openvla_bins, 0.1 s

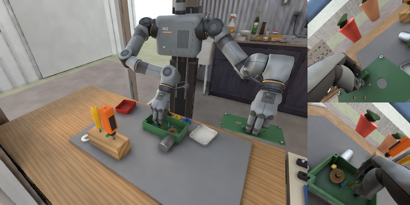R 41 83 763, 5 85 53, -57 46 -68, 18, tips 16 30 123, 25 65 124, 6 64 124, -13 42 60. L 347 89 560, 4 85 52, 56 -45 69, 6, tips 18 -37 124, 25 -60 124, 6 -58 124, -13 -38 60. Camera 548, -4 -85 -53

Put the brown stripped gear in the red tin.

134 124 120 128 128 128 54 128 128 128 128 128 128 128 128 128 128 128 129 128 128 128 128 128 128 0 128 128 128 128 128 128 128 128 128 128 128 128
